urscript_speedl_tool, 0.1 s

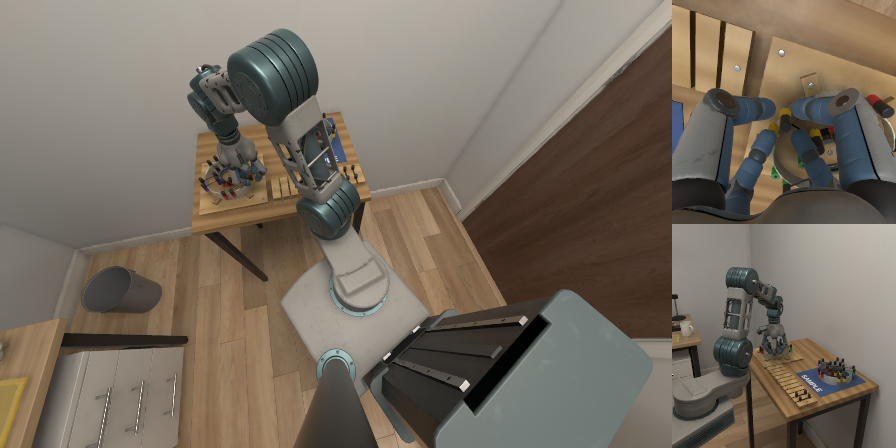R -287 592 487, 0 100 1, -97 0 26, 30, tips 0 -25 157, 25 0 157, 0 24 156, -25 0 158. Base. Camera 651, 0 89 46, 100 0 0

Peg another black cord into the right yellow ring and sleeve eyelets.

speedl(in_tool([-0.014, -0.029, -0.070, 0.00, 0.00, 0.09]), a=5)
rq_move(189)
set_thumb([0.000, -0.064, 0.005])
set_index([0.072, 0.000, 0.005])
set_middle([0.000, 0.082, 0.010])
set_ring([-0.063, 0.000, 0.000])
set_base([0.000, 0.000, 0.00])
